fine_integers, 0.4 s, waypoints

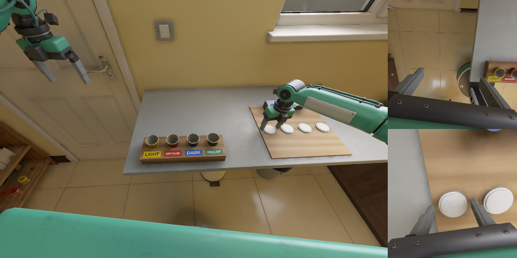R 645 -317 32, 0 0 -100, 23 -97 0, 71. L 544 465 310, 0 0 -100, 0 -100 0, 110. Base. Camera 133 8 581, 65 6 -76, 9 -100 0
64470,-31667,3218,31187,3652,49,7121,54429,46458,31050,31408,9,-32,11000,0,0,0

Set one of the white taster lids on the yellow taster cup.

64352,-31792,2240,31187,3476,-12,7121,54440,46488,31032,31413,9,-18,11000,-1,-1,0
